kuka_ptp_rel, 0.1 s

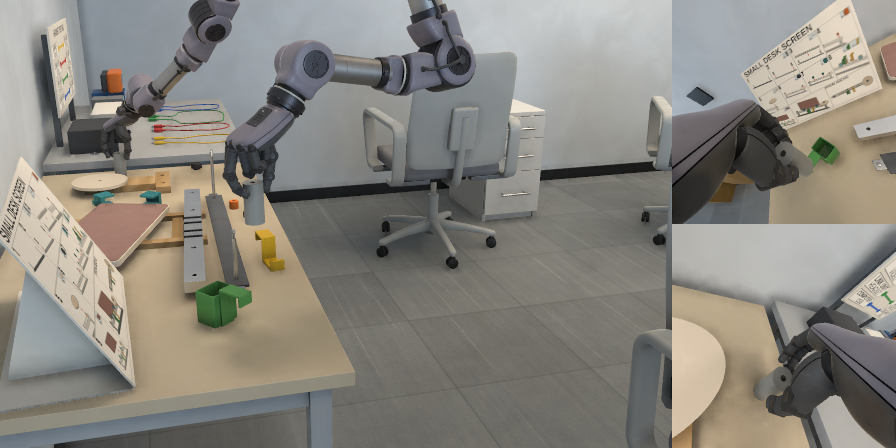R joints 8 35 26 9 -15 54, 294 -725 816, 0 0 -100, 48 -88 0, 50, tips 15 15 124, 23 80 126, 5 80 125, -11 41 66, -27 38 59. L joints -19 16 120 10 -63 9, 380 330 991, 0 0 -100, -100 0 0, 26, tips 14 -23 125, 22 -64 125, 5 -63 125, -12 -43 56, -28 -40 51. Torso joints 657. Base. Camera 883 1362 1336, -51 -79 -34, -84 55 -1

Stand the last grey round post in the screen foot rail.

R: PTP_REL {A1 0.92, A2 -0.18, A3 -1.46, A4 0.09, A5 0.71, A6 -0.65}
R: GRIP(52.7)
L: PTP_REL {A1 0.06, A2 0.04, A3 -0.03, A4 0.03, A5 -0.01, A6 0.01}
L: GRIP(10.8)
